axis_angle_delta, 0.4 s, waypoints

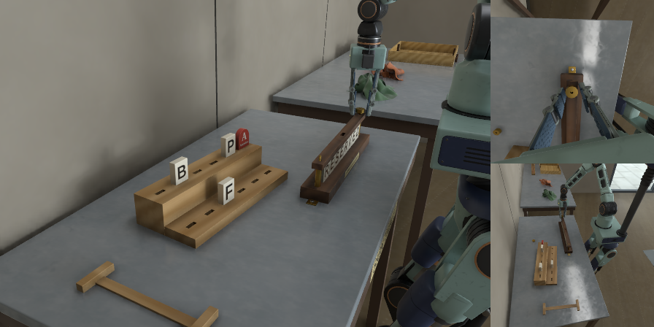R 328 -312 917, 0 -1 -100, -96 -28 0, 34. Base. Camera 84 958 1292, 40 -82 -41, -89 -45 1

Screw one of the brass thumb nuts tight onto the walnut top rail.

position: 0.0 0.0 0.0; rotation: 0.22 -0.14 -0.97 0.1; gripper: 0.0
